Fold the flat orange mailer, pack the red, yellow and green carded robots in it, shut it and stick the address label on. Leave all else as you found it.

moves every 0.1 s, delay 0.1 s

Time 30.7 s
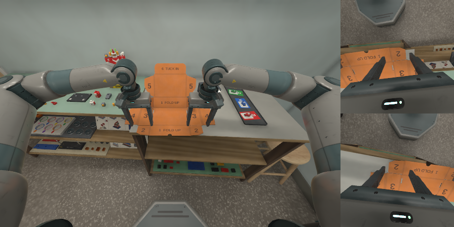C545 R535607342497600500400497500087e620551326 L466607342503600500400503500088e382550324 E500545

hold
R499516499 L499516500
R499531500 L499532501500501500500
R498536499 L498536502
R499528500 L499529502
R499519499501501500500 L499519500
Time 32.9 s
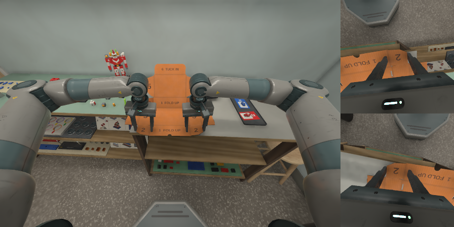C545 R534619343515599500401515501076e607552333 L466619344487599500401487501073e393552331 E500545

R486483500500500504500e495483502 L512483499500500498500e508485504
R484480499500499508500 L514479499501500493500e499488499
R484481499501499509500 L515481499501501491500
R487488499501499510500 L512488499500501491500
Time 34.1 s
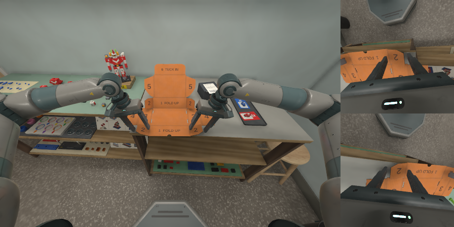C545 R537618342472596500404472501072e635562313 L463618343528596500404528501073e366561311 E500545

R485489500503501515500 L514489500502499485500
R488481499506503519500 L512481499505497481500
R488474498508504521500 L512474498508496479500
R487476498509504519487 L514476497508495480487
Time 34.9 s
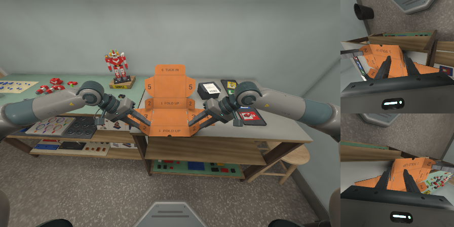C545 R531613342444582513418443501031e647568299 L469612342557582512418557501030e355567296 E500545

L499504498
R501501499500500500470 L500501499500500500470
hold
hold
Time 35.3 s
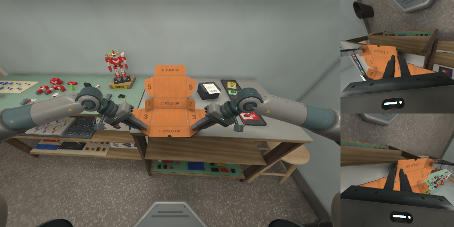C545 R532615341443581514418443501002e647569298 L469614342557581513418558501002e354568295 E500545

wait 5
L500500500
hold
hold
R501496502489501503500 L500498502489499498500
R502493504477501507500 L499495504477499495500
R504491507466503512500 L499493506465496490500
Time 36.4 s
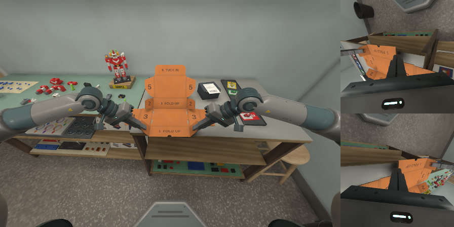C545 R532614342442581510419442504002e647569299 L469614342558581508419559498002e355568297 E500545

R505491507461507516500 L498492507461493486500
R506492507462515517500 L498494506461485484500e504512502
R507494505465523515500e507511487 L498496506464477485500
R508497504467530511500e514507478 L498498504466469489500
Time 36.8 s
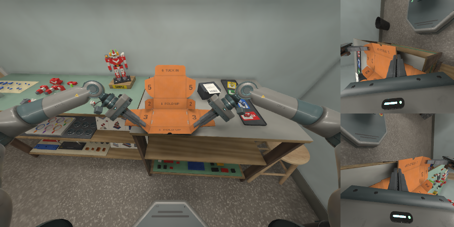C545 R533612343428567482432436536002e646573298 L468611344572567481431564466002e357572297 E500545

R509499503468536507500e519500472 L498500503467464494500
R509502501469541501500e522491469 L498503501468458500500
R509504499469545495500 L497505499469455506500
R508504497469543489500 L498505496469456512500e484470484
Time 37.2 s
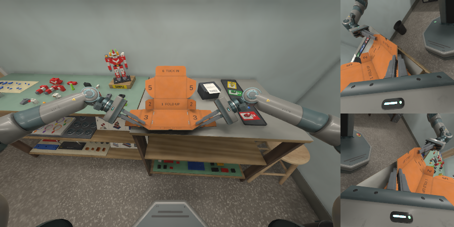C545 R536611345417554487455448573002e650574291 L467611345583554486454552428003e353573292 E500545

R507503496468539485500 L498503495468461516500
R505503498465531481500 L499503497465468519500
R505504502460521478500 L500504501460478522500
R504504505456510477500 L500505504456489523500
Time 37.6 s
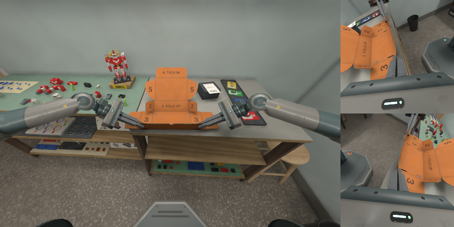C545 R538612344423564501493490599003e653565290 L467612344577564501492511401003e350563291 E500545

R503505508454502478500e453485569 L500505507454498523500
R502505508455496479500e444491571 L499506508454503521500
R502505507456493482500e438498568 L499505508455507518500
R501504506460492486500e438504560 L500504506459508514500
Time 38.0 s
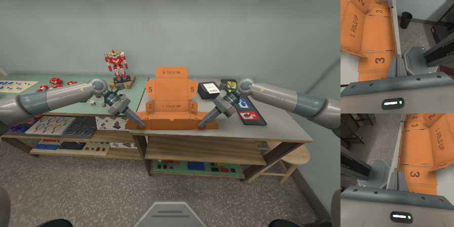C545 R539614347437571468500541591003e638563309 L466614346562571468500459409003e366561311 E500545

R500505504465493490500 L500504505464507510500
R500502502479494493500 L501502502479505507500
R499498497501495495500 L501498497501504505500
R499495491523495495500 L501495492522504505500e484478490
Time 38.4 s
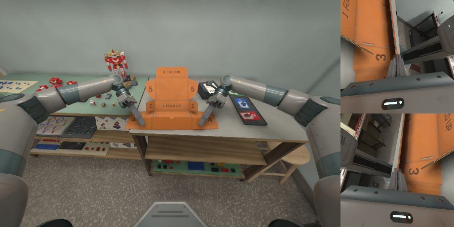C545 R540615348446560441501571571002e627564319 L466616348554560441500429429002e378563320 E500545

R499493487538495495500 L500493488538504505500
R499493486546495493500 L500493486546505506500
R500494487550495491500 L500495486549505508500
R500495489549492490500 L501495488548508510500
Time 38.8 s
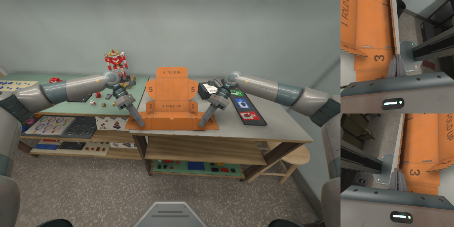C545 R540614345450581469502537593002e639557309 L466615345550581469502463407002e365554310 E500545

R500495492545484489500 L501495492544515511500
R498496498537473488500e500483501 L502495498537527512500e503479503
R496496506529461486500e484485519 L504496506529540513500
R492496513521450485500 L508496512520550514500
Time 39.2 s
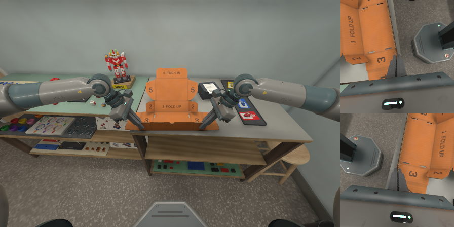C545 R540613343458591501490494599002e644553304 L466613343541591502490506401002e361549307 E500545

R489496515513444485500 L511495515513556515500
R485495515508441484500 L515495515507559516500
R482495514504439483500e440482551 L518495514504561517500
R479495512503437483500 L521496511502563517500
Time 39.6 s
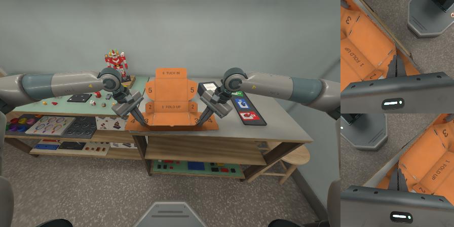C545 R537612348474596496428483567002e630548318 L469612348526596496428517433002e375544319 E500545

R477496509502435483500 L524496508501564517500e573484545
R476497504501437483500 L524497504501562516500e573485539
R478497501501443485500 L522498500501557515500
R482497499501454488500 L518498498500547512500
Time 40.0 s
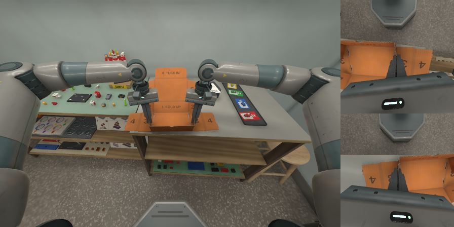C545 R530612350499599487400499502002e608543332 L476612350501599487400501498002e398539332 E500545

R487498498501468492500 L512498497500532508500
R493498499500481496500 L507498498500518504500
R497498499500492499500
R502498500502506502500 L498499500501494498500
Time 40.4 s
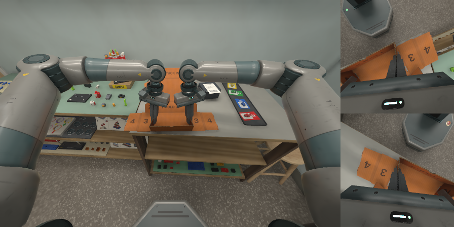C545 R526612350512599490405508468002e600542335 L480612350488599490406492532002e406538336 E500545

R508497499505523507500 L491498500504477493500
R514497499506540512500 L485497499506460488500
R519497498505552515500e559508471 L481498497504448485500e441508473
R520498495504555517500e562510465 L480498495503445483500
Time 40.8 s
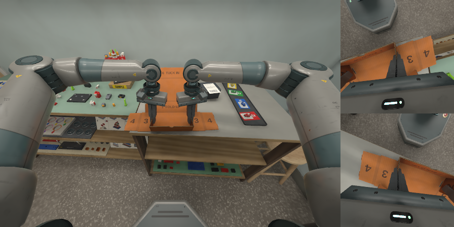C545 R529611350502600492400502495002e612543330 L477611350498600493400499505002e394540330 E500545

R519498492506553518500e560509461 L482499492505447482500
R514499491507543515500 L486499491506457486500
R508498493505527509500 L492499492505473491500
hold
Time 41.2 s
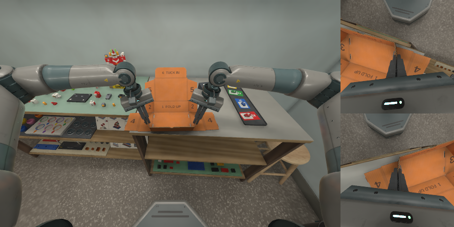C545 R535611348481598504415481548002e630546318 L471611348519598504414519452002e376542320 E500545

hold
hold
hold
R498499498500500499540 L501499499500499501540
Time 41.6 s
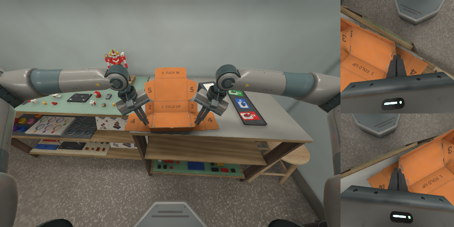C545 R536611348478597506418479553002e631546317 L470611348522597506418521447002e374543319 E500545

R498499498500500499540 L501499499500499501540
R499500499500500499534 L500500500500499501528
L499500500500500501500
R501498500 L499498499
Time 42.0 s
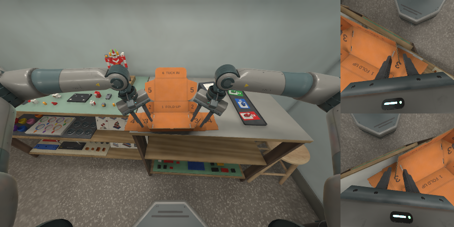C545 R535611348479598506418479553044e630546318 L470611348521598506418521446044e375542319 E500545

R503489498 L498489498
R506478498 L495477498
R513465501501496498500 L487465501500504502500
R521459505501490496500 L478458505500510504500
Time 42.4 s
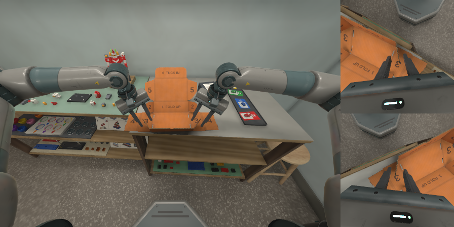C545 R537607348479598506418479553044e631543316 L469607348521598506418521447044e374539318 E500545

R533467515500478492500 L466467515500522508500
R543483524500468489540 L457483525501532511540e497490496
R548501530500462487540 L453501531500538513540e500498500
R546513531500462487540 L455513531500538513538e503502503
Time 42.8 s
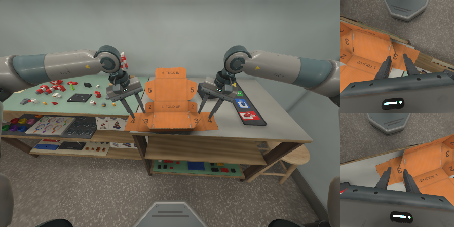C545 R546597352485599503408485536044e633539316 L460598352515599503408515464056e373536317 E500545

R531524522500472490519 L470524522500529510500
R514531512501484494500 L486531512
R503527503501493497500 L498526503
L501515500
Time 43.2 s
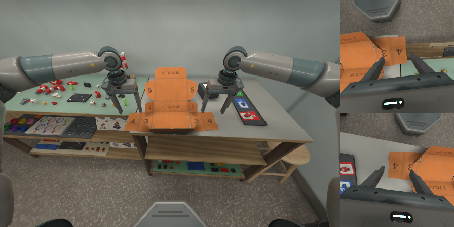C545 R557605360496600500400496501093e632543316 L449606360503600499400503499094e374539317 E500545

L501505499
R499500499 L500501499501500500500
hold
hold
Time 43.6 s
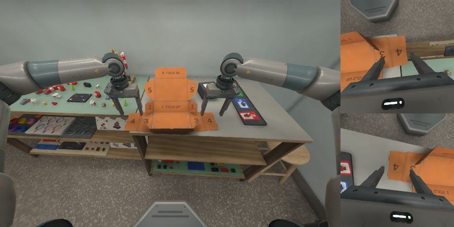C545 R557608360497600500400497500093e632544317 L449608360503600500400503500094e374540318 E500545

hold
R499516499 L499516496
R498531499500499500500e496514504 L498531494500499500500
R497536498 L498536493
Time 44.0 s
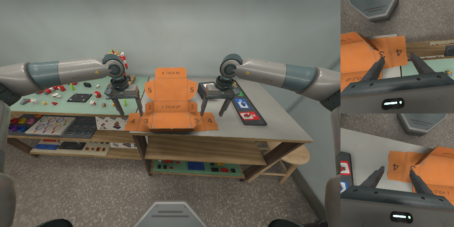C545 R557610361497600500400497500093e632544317 L449611360503600500400503500094e374540318 E500545

R498528499 L498527495
R499519499 L499519497500499500500
R500513499 L499514497
R500509499
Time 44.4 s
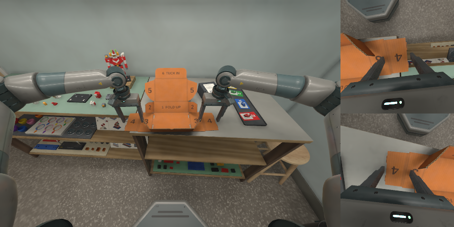C545 R556621360497600500400497499093e631550317 L449621359503600499400503499094e373547317 E500545

L500504499
hold
hold
R496503499500500500486 L503503500500500501485
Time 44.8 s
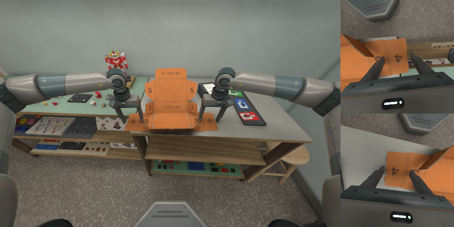C545 R556622361497600500400497499093e631550318 L449622359504600500400504498094e372547318 E500545

R493503499 L506503500
L505503500500500501500
L504503500500500501500
R494501499500499496500 L505501500500500505500
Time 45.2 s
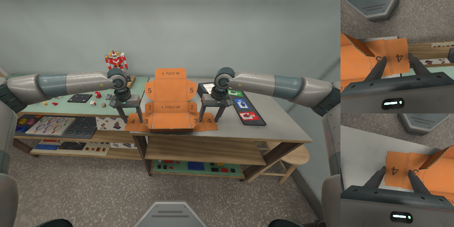C545 R556622361498600500400498499081e630551318 L449622359503600500400503499079e373547318 E500545

R494499499500499491500 L505499500500500509500
R493497499500499486500 L505497500500500514500
R493495499500499484500 L505495500500500516500
R491491499500499487500 L507492500500500514500
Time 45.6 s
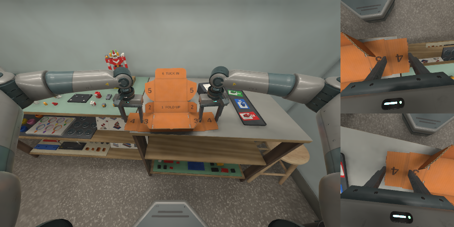C545 R556620361512599500401512499081e624547324 L449620359489599500401489498079e380544324 E500545

R490488499500499491500 L509488500500500509500
R487484498 L512484500500500505500
R484481498500500498500 L515481499500500503500
R481480498 L519479498
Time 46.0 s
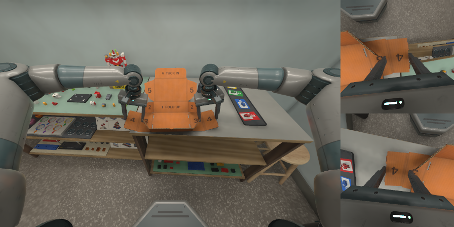C545 R554616361521598500402521499081e618544326 L451616359479598499402479498081e386541326 E500545

R478481498 L521480499
R476483498500499503500 L523483499500501497500
R477487498500499506500e491493504 L522487499500501494500e508493503
R490495499500500512500 L509495499500500488500
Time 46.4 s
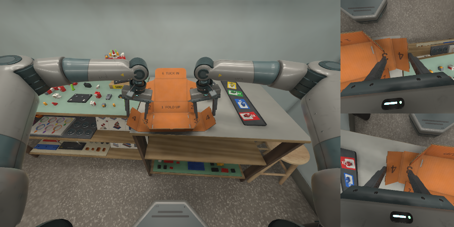C545 R548609361522598500402522499080e612540330 L457609359478598499402478499080e392536330 E500545

R506504499500500520500 L494503499500500480500
R519512499499500529500 L481510498501500472500
R522515499499500536500 L477513498501500465500
R523511499499500539500 L475510498501500461500
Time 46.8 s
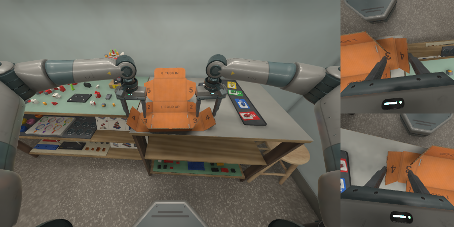C545 R551611360496600499400496498079e628545319 L453611359504600500400504499079e375542319 E500545

R524505499500500538500 L475505499501500462500
R524505500501501528500 L476505500501499472500
R520508500501501517488 L481508500501499483488
R506510500 L495510500
